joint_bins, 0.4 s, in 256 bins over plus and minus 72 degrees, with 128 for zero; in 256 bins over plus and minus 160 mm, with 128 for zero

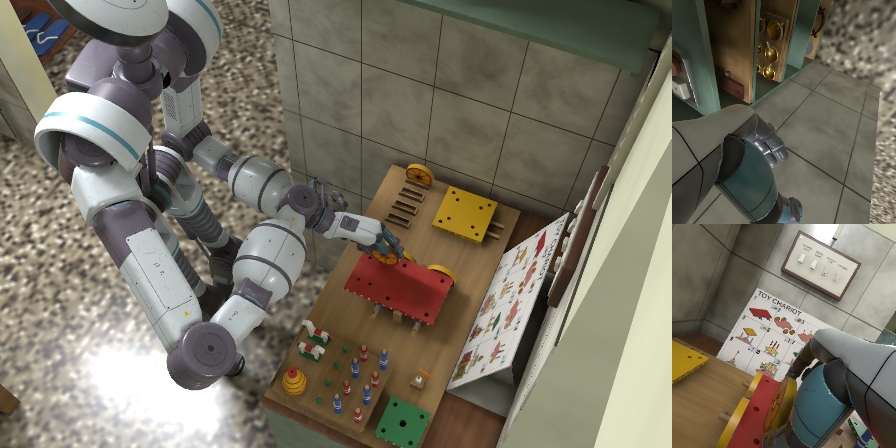R joints 74 41 -96 127 -3 -87 103, 609 -39 997, 46 7 -88, 88 -12 45, 49, tips 21 10 153, 21 103 155, 9 56 79. L joints -4 2 -17 106 133 99 156, 332 276 711, -44 83 -34, -71 -9 70, 56, tips 22 -19 153, 30 -96 155, 6 -96 154. Torso joints 558. Base. Camera 834 -949 2585, -19 50 -84, 95 31 -3

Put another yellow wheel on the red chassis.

127 152 124 133 114 145 132 72 128 128 128 128 128 128 128 128 128 128 128 128 128 128 128 128 120 128 128 128 128 128 128 128 128 128 128 128 128 128
